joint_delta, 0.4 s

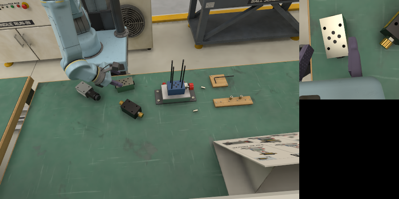R joints -23 30 -14 136 63 59 2, 385 198 71, -11 67 -74, 98 18 1, 66. Torso joints 473. Base. Camera 873 330 654, -56 -1 -83, 6 100 -5

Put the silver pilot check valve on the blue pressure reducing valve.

R498522508502532492473494 B500500500
